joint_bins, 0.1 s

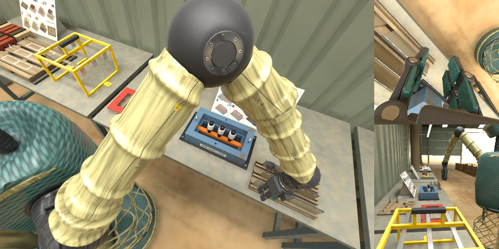R joints 141 1 -33 110 30 -40 71, 637 -499 152, -1 0 -100, -85 53 0, 36. Torso joints 649. Base. Camera 249 -404 863, 39 42 -82, 78 -62 5

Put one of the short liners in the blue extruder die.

127 133 135 123 116 130 106 83 128 128 128 128
